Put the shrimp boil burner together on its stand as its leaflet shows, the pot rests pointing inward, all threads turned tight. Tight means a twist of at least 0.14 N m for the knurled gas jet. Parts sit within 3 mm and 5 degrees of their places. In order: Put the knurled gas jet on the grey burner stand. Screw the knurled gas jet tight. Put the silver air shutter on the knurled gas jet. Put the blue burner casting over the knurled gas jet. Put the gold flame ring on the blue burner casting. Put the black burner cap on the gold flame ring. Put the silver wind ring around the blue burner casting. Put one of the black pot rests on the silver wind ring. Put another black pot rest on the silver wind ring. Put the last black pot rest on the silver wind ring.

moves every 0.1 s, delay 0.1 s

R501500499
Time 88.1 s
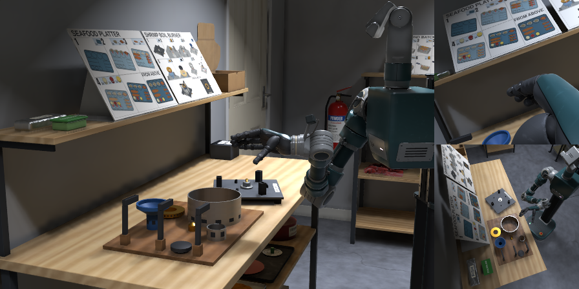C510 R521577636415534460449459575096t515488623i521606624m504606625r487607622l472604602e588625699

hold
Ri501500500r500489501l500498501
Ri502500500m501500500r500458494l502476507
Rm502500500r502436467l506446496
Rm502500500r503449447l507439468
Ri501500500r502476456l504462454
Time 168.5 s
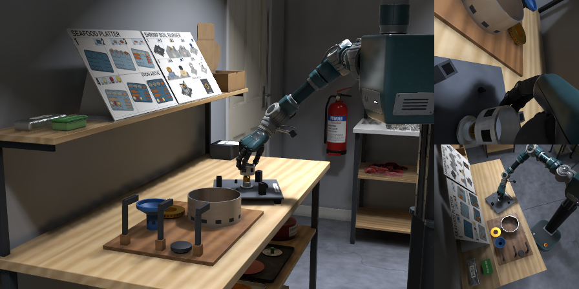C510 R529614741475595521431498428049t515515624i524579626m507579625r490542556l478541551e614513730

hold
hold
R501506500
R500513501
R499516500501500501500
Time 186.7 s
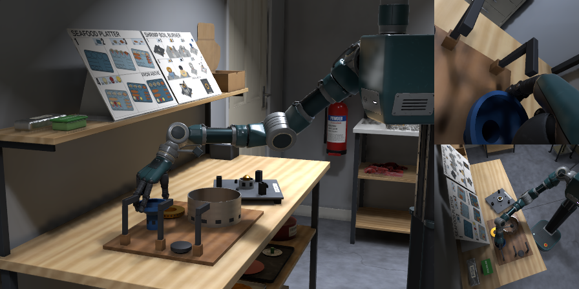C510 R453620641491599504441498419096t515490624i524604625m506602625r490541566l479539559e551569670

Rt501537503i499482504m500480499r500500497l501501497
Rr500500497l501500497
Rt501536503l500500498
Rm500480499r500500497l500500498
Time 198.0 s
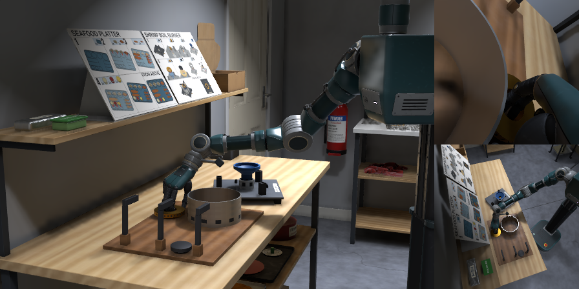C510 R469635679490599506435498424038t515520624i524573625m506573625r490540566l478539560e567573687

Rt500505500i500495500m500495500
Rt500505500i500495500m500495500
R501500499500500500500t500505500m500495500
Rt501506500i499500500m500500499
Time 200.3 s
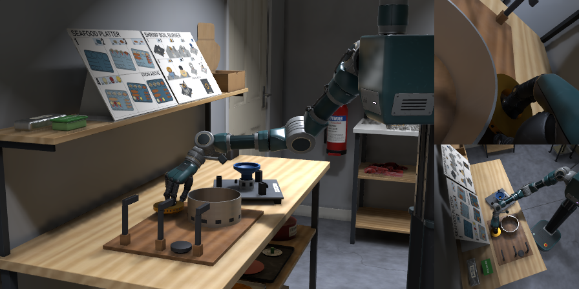C510 R469630679482598497436486424021t514532624i523567625m506568626r490542556l478542551e571575689

hold
hold
hold
R502496499
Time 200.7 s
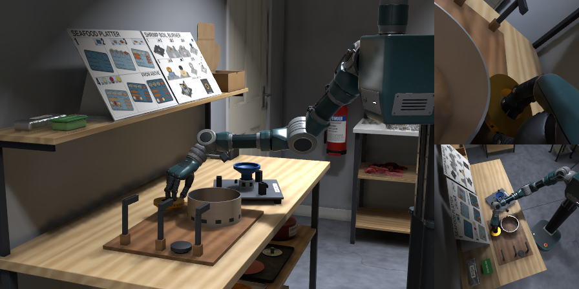C510 R469628679479598494436481425021t514532624i524567626m507568626r490542556l478542551e572575689

R502494499
R502484499499500501500
R502471499
R504458500499501501500
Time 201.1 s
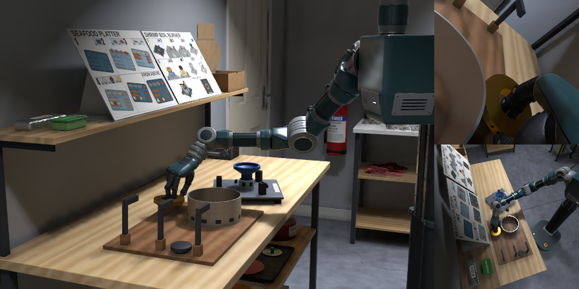C510 R469625679479598493436481425021t514532624i524567626m507568626r490542556l478542551e573575690

R508452503499503501500t506533485m499480490r500501500
R519458513499508501500
R531470522500514500500
R538479528500518500500e544501519
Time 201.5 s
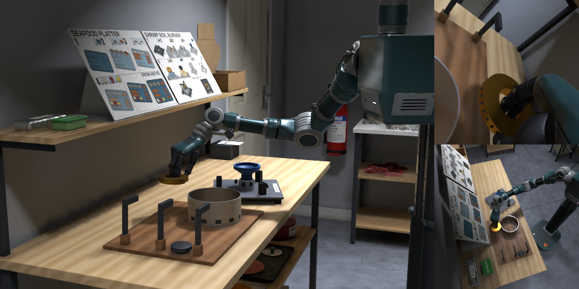C510 R474608683478598496430481431021t514532624i525567626m508568626r490543556l478542551e579572697

R539483529500519501500
R540487529500519500500
R539489530500519500500
R539490530500519500500
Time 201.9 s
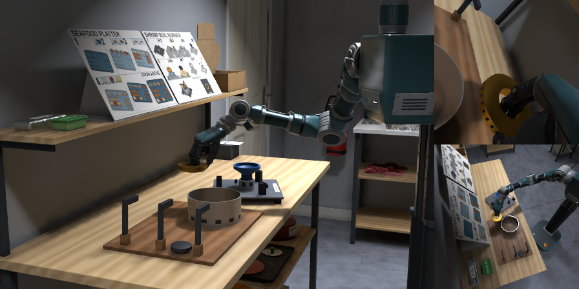C510 R491602697479598503413482454021t515532624i525567626m508568626r490543556l478542551e599572705

R539491531500519500500
R540493531500520500500e537505493
R540495531500520500500t507533485i496479492m497480490e535507488
R540496531500520499500
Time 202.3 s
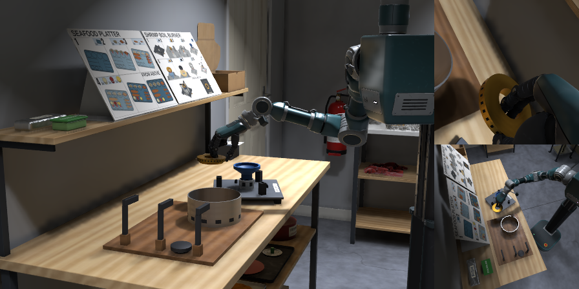C510 R508599711481598509403483481021t515532624i525567626m508568626r490543556l478542551e617572705

R539497532501520499500
R539499532501520500500
R539501532501519500500
R538505531500519499500
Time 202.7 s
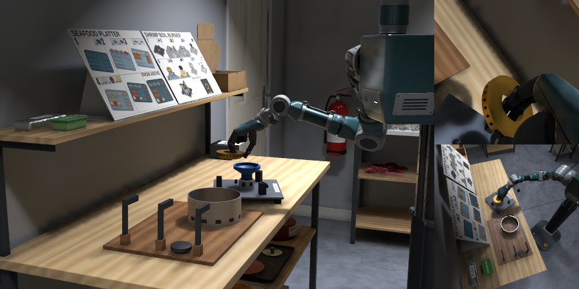C510 R525599726486598514402484510020t518531624i522567626m506566625r490543556l478542551e631575699

R534508528500517499500t502534485m500483492
R525511520501512500500
R515512511501507500500
R507507504501504500500
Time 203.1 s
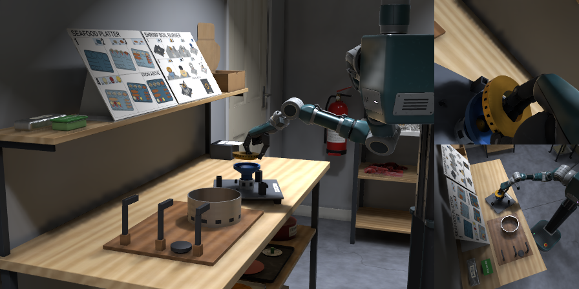C510 R538604737491598517406486531020t517531624i522567626m507566625r490543556l478542551e639577693

R502501500
Rt501534485
hold
hold
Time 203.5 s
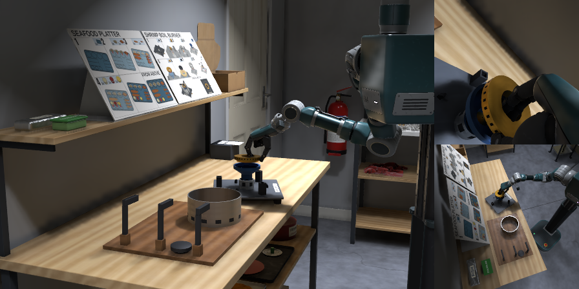C510 R539605738492598517407487533020t516531624i522567626m507566625r490543556l478542551e639578691

hold
R500497499501500502500t503533485i499479492m498481491
hold
R501498498
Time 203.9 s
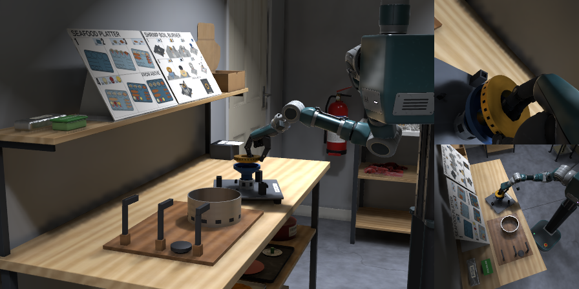C510 R538606738491598518407486533021t515531624i523567626m507567625r490543556l478542551e639578691

hold
hold
R500496499
R500499498503500501500
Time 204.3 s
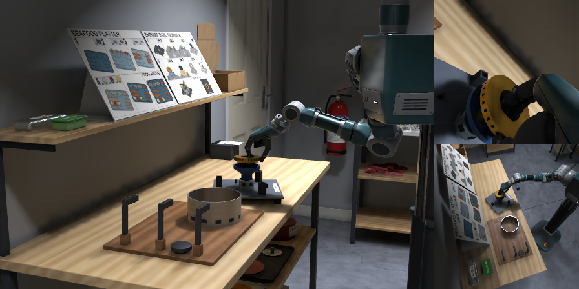C510 R538606738491598518407486533021t515531624i524566626m507567625r490543556l478542551e640578690

R500503497507500501500
R501506497507500501500
R501506498505500501500
R500506499
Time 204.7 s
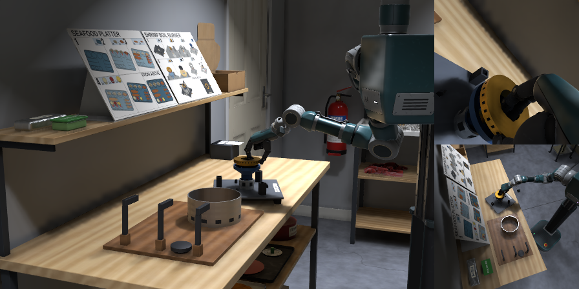C510 R538608737491596525407483532021t514531624i524566626m507567625r490543556l478542551e640580688

R500505499
R501503498
R501500498
hold
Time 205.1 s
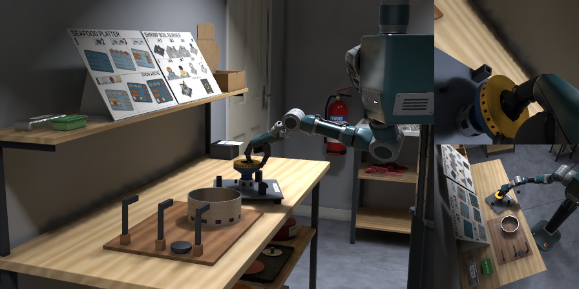C510 R538611737491596526407483532021t514531624i524566625m507567625r490543556l478542551e640581686

hold
R501499499t502518495i499490497m499490496
R501499499500499500500t500501500i500500501m500499500
Rt500499500i500501500m500501500
Rt500499500i500501500m500501500
Rt500499499i500502499m500502499
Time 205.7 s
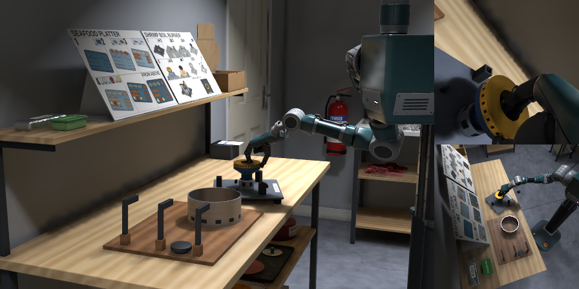C510 R538611737491596526406483531024t514529625i524568626m507568626r490543556l478542551e640580687

R501500499500499501500t500498499i500502499m500502499
Rt500490499i500508499m500508499r500499504l500499503
Rt501490500m499507500
Rt501493500i500504500m499504500r500498507l501498506
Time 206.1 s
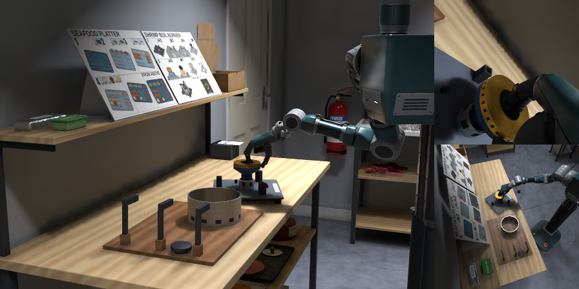C510 R538611738490596526406482530031t514526624i524571625m507572625r490543557l478541551e641580687

Ri500499500m499499500r500500504
R500497498t500496500i500502500m500502500r500501503l500500503
R500486498t500491500i500508500m500508500r500500502l500500502
R498475495500499499500t500486500i500514500m500514500l500500502
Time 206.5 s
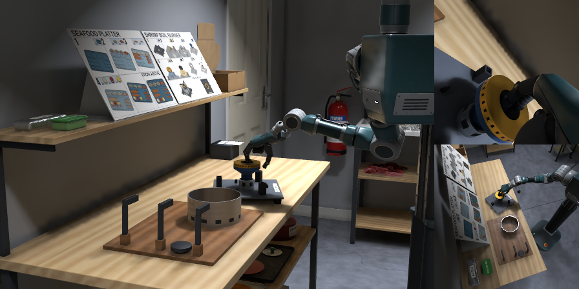C510 R538611737490596526406482530042t515518624i524575625m506576625r490542563l479540557e641580687

R491480478500493499500m500511500l501499502
R484490460500486499500r500499501
R481495451499482499500
R480496450499482498500r500499501
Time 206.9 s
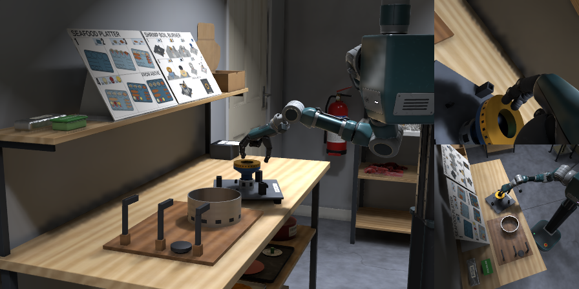C510 R535603729489596524403483520069t515505624i524589625m506589625r490541565l479539559e640578690

R479497449499482498500t500500501
R478496449499482499500r500500501
R479497449499482499500
R480497450500482498500e478500510
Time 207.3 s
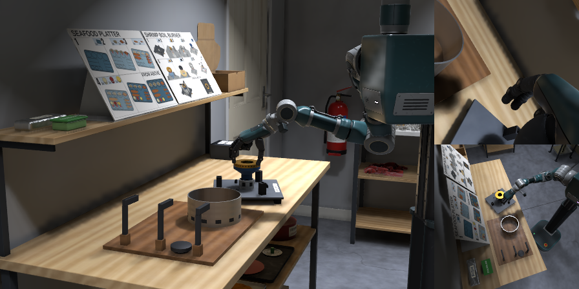C510 R525602707485597520401486494070t515504624i524589625m506589625r490540566l479539560e636577695

R480497450500481498500
R479497450499481499500
R479498450499482499500
R480498450500482499500
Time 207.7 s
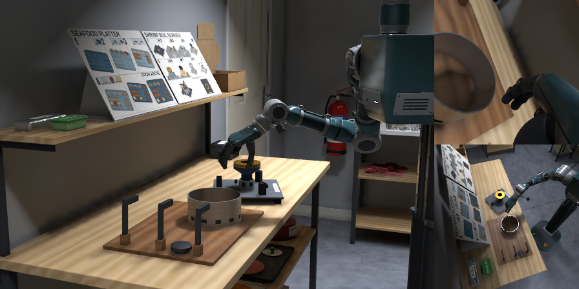C510 R516601685483597515406488467070t515505625i524589625m506589625r490540566l479539560e624577699

R480498450500482498500e462503501
R479499450500482498500
R479499449500482499500
R480499450500482499500
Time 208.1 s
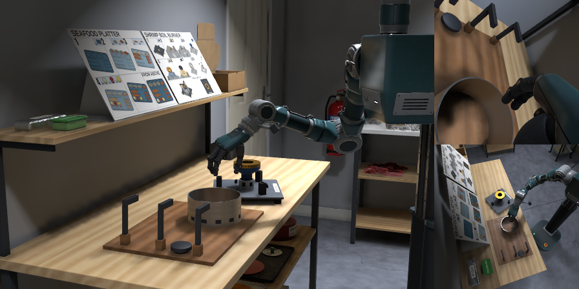C510 R507600663482598511419491443070t515505625i524589625m506589625r490540566l479539560e607578700

R480499450499482499500
R479500450500482499500e458506479
R479501450500482499500
R479502449500483499500
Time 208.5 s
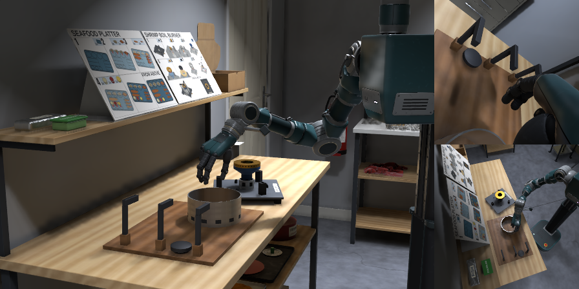C510 R497601642482598506437493423070t515505625i524589625m506589625r490540566l479539560e588579694

R480503450501483499500
R480504450501482499500
R480506450500482499500
R480509451500483499500
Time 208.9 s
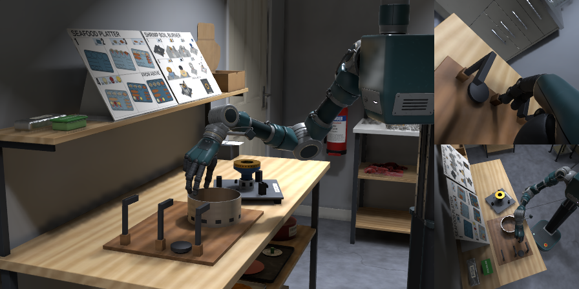C510 R488602620483598503460496409070t515505625i524589625m506589625r490540566l479539560e570579681

R481513453501484500500
R483516458501485500500
R488518470501489500500
R494518484500494501500
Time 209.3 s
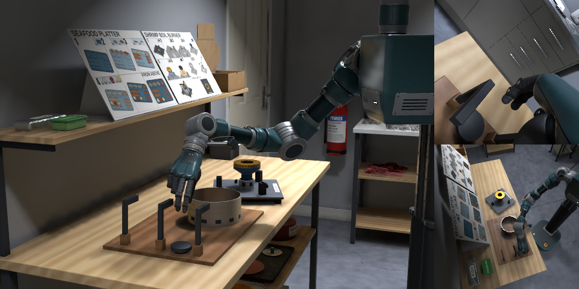C510 R479608599484599500484498401070t515505625i524589625m506589625r490540566l479539560e556575666

R499512494
R501504498
R501500499500500500500
hold
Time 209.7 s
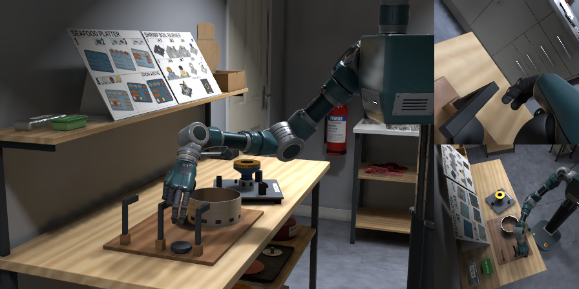C510 R477613595484599499489497401070t515505625i524589625m506589625r490540566l479539560e554575661

R501501499
R501510499
R501522500
R502529500
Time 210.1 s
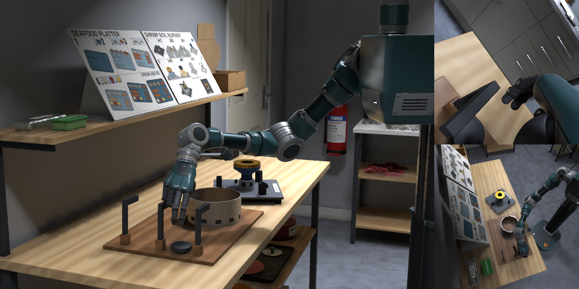C510 R477615595484599499489497401070t515505625i524589625m506589625r490540566l479539560e554575661

R502531500500501500500
R501527499
R501522499
R501518500500500500500
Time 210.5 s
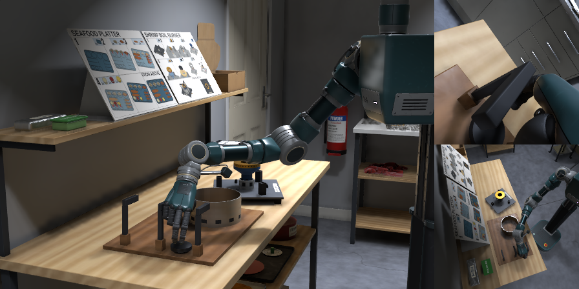C510 R478628595484599499489498401070t515505625i524589625m506589625r490540566l479539560e556578659

R501514500
R501507499
hold
hold
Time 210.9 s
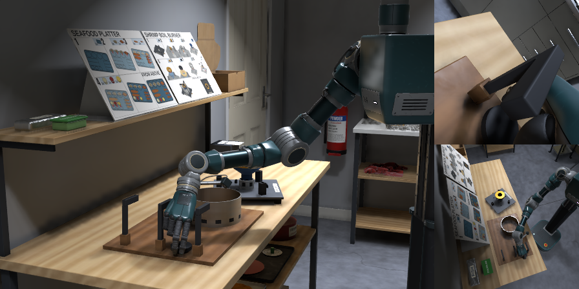C510 R478634596485599499489497401070t515505625i524589625m506589625r490540566l479539560e557578657

Rt500501500i500496500m500497500
Rt500507500i500490500m500492500
Rt500510500i500487500m500488500
Rt500510500i500494500m500489500
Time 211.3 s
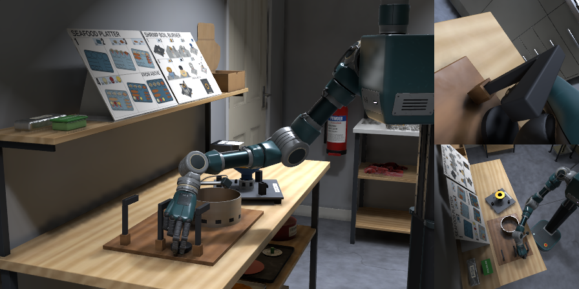C510 R478634595485599499489497401060t515508625i524582625m506584625r490540566l479539560e557578657

Rt500508500i499501500m500495500
Rt501501500i499498500m500499500
Rt501507499i499494500m500497499r500500498l500500498
Rt501513498i499491499m500493498r500500497
Rt501515498i499491499l501500497
Rt501517498i499490499m500491498r500500497
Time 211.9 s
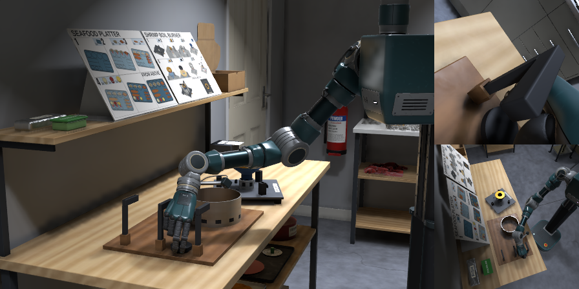C510 R478634595485599499489497401052t515512624i524579625m506579625r490540564l479539558e557578657

R501498499r500500497l501501497
R501490499
R501481499r500500497l500500498
R501476499t500517498l500500498
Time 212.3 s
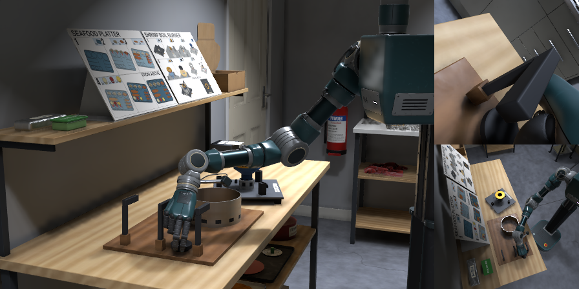C510 R478632595485599499489497401051t515512624i524578625m506578625r490540561l479540555e557578657

R502474500r500501497l500500498
R502474500
R501476499i500491499r500501498l500501498
R501478498
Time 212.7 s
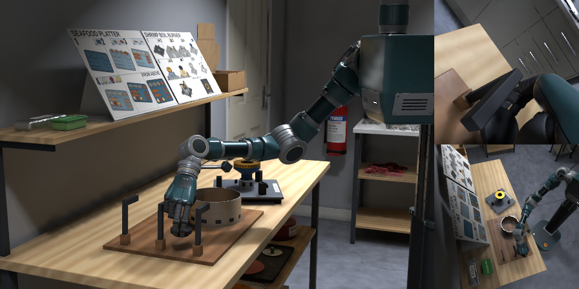C510 R478622596484599499489497401051t515512624i524578625m506578625r490541558l479540553e556577660

R501480499
R502488499r499501499l500501499
R502495499
hold
